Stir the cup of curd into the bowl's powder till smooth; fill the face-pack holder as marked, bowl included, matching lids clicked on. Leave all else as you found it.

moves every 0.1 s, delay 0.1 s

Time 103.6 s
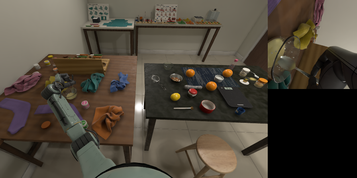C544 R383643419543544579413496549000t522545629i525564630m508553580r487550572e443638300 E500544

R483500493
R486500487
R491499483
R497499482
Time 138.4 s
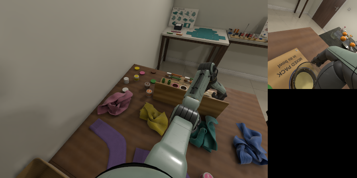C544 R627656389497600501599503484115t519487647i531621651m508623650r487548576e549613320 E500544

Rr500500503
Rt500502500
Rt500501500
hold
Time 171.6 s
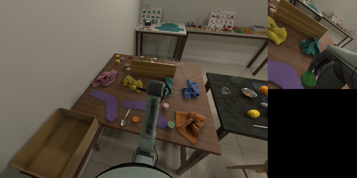C544 R535653375500600501552500585040t519525648i531584650m508583650r487551567e507660293 E500544

R535508464499499500500
R534509464499498500500
R534509465
R532508468500499500500
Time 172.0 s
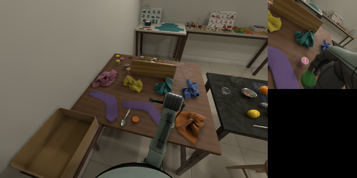C544 R550657359500600500549500587040t519525648i531584650m508583650r487551567e513664281 E500544

R528507471
R521505478499499500500
R514503486
R507502494
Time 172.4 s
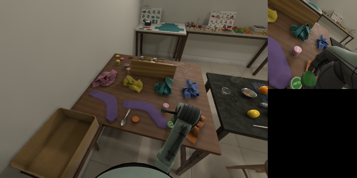C544 R561660347499600500548500588040t519525648i531584650m508583650r487551567e517666273 E500544

hold
hold
R499499500500500499500
hold
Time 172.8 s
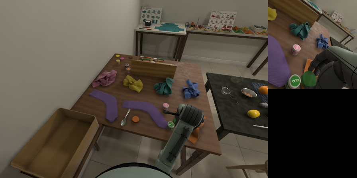C544 R562660346500600500548500588040t519525648i531584650m508583650r487551567e517667272 E500544

R499501500
R496509503
R492517505
R489525506
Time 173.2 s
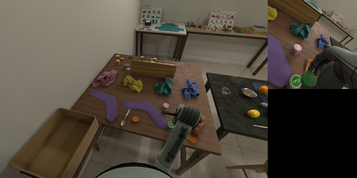C544 R561663347500600500548500588040t519525648i531584650m508583650r487551567e516667271 E500544

R489528506
R493524504
R497517501
R500509500
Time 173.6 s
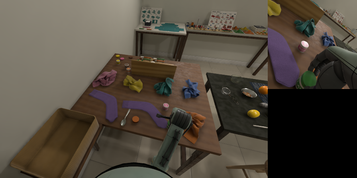C544 R557673349500600500548500588040t519525648i531584650m508583650r487551567e510670265 E500544

hold
hold
Rt503521496i498489498m499492498
Rt501507499i499496499m500497499
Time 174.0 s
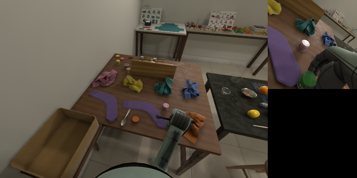C544 R557675349500600500548500588040t519525648i531584650m508583649r487551567e509670264 E500544

Rt500499500i500501500m500501500
hold
Ri500501500m500501500
Rt500500499m500501500
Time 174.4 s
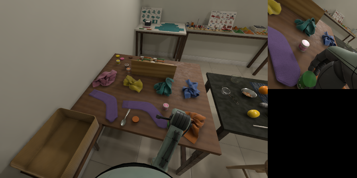C544 R557675349500600500548500588044t520523649i531586650m508585650r487551567e509670264 E500544

Rt500498500i500503500m500503500
Rt500494500i500508500m500508500r500499504
Rt500493500i500508500m500509500r500499506
Rt500497500i500505500m500506500r500499507
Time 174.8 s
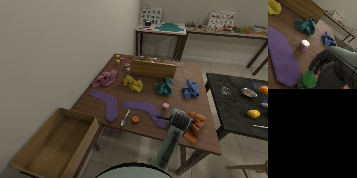C544 R557675349500600500548500588053t519519648i531592650m508590650r487551569e509670264 E500544

Rr500499507
Rr500499506
R500499500r500499504
R500493501t500501500r500499503
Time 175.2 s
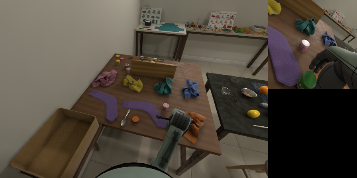C544 R557675349500600500548500588058t519517648i531594650m508594650r487549578e509670264 E500544

R499487500
R496488494
R493493487
R490498481
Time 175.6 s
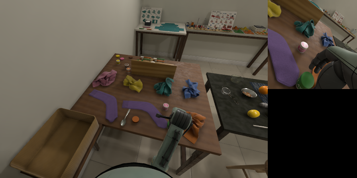C544 R556670347500600500548500588057t519518648i531594650m508594650r487548580e510670265 E500544

R489502479
R492508486
R497513496
R500516501
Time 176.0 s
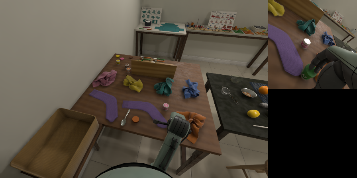C544 R552672341501600501548499588057t519518648i531594650m508594650r487548580e506671259 E500544

R500520500
R500524499
R500526500i499502501m500503502
R500520500i499503501m501504502
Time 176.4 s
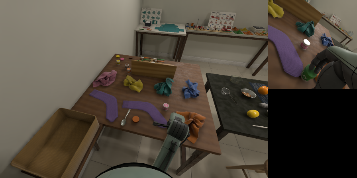C544 R553673342503600506548494588055t519518648i531592649m508591648r487548580e504672257 E500544

R500511499
R500500500i500504502m501505503
R501491502m501505502
R505490509m500504502
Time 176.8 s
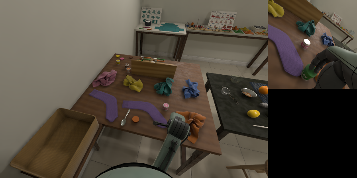C544 R552672341501600502548497588058t520518648i531595651m508595651r487548580e504672256 E500544

R509494516i500499499m500500499
R510499520i500498499m500498499
R510502519
R507509512
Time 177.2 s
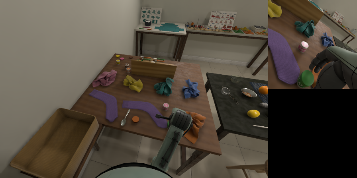C544 R556670348500600500548500588058t519518648i531594650m509596650r487548580e509670265 E500544

R502515504
R500514499
R500510499
R500506500
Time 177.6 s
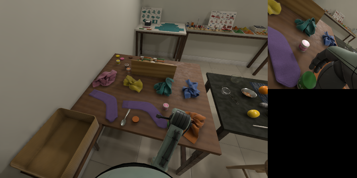C544 R557675350500600500548500588057t519518648i531594650m509595650r487548580e509670265 E500544

hold
hold
hold
Rt500503500i500496500m500496500
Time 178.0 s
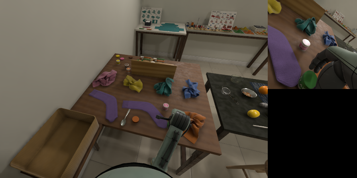C544 R557676350500600500548500588057t519518648i531594650m509595650r487548580e508670264 E500544

Rt500505500i500495500m500495500
Ri500495500m500495500
Rt500504500i500495500m500495500
Rt500503500i500495500m500495500
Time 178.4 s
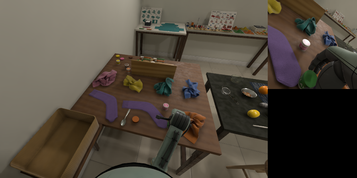C544 R557676350500600500548500588048t520522648i531589650m509590650r487548580e508670264 E500544

Rt500503500i500495500m500495500
Rt500499500i500499500m500495500
Rm500494500
Rt500506499i500496499m499498499r500500499
